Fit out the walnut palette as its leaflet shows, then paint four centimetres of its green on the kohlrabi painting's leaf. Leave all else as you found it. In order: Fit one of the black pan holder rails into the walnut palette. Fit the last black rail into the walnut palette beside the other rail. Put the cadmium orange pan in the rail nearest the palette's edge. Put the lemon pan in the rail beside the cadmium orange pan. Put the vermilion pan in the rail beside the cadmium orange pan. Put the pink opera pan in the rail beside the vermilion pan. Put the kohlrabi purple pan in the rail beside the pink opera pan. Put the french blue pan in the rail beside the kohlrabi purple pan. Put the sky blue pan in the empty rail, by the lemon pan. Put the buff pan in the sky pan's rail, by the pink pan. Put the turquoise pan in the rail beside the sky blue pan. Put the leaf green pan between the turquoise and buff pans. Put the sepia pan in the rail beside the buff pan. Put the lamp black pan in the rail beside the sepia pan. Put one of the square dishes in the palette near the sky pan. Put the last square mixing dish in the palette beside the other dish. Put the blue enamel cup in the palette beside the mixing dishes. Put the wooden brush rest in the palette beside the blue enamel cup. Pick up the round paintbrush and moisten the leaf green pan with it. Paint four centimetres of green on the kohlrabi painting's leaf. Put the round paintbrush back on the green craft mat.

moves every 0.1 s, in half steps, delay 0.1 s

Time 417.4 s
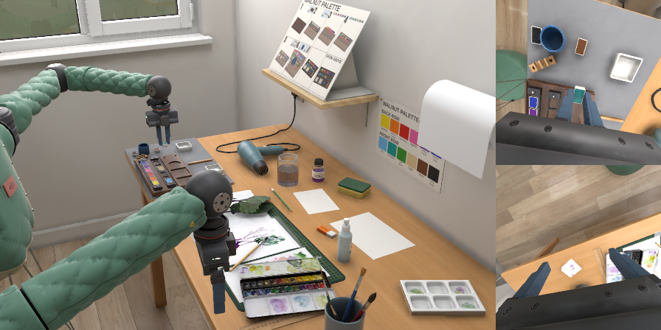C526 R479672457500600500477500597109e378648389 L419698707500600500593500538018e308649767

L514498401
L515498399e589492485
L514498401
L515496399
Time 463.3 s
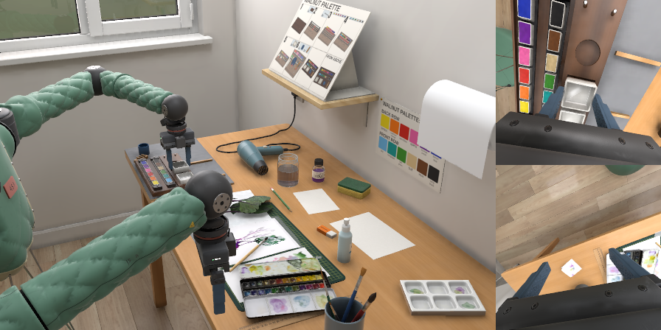C526 R479672457500600500477500597109e378648389 L437704670500600500592500538053e346650759

L498506502
L498506502
L498506502
L498506502e506500499
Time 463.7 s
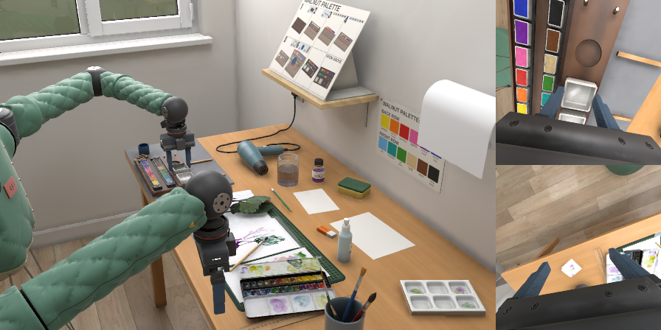C526 R479672457500600500477500597109e378648389 L437706671500600500592500538053e346650759

L498504502e507498497
L498502502
hold
hold
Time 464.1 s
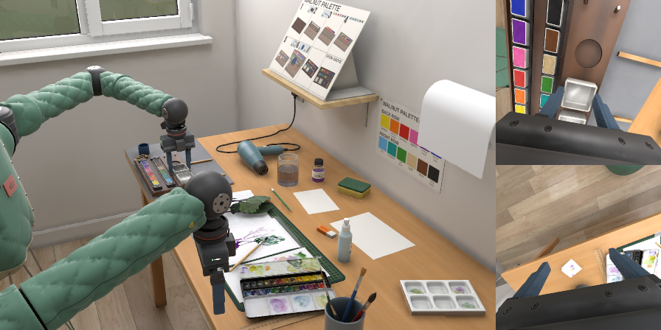C526 R479672457500600500477500597109e377647389 L437707671500600500592500538053e346650759

hold
L498500500500500500510
L498500500500500500509
hold
hold
